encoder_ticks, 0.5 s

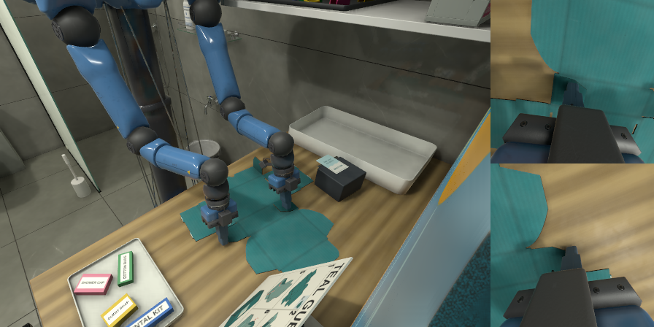R joints -14 22 79 -10 -89 19, 610 -120 16, 25 -12 -96, -11 -99 9, 0. L joints -10 26 75 -1 -87 3, 638 125 24, 24 -2 -97, -11 -99 -1, 0. Torso joints 770. Base. Camera 1010 -358 668, -61 50 -62, 63 77 0
1884,2302,2944,1933,1040,2268,0,1939,2344,2898,2036,1063,2081,0,770,0,0,2048

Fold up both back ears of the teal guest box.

1898,2301,2983,1988,1018,2265,0,1941,2345,2890,2039,1070,2080,0,770,0,0,2048
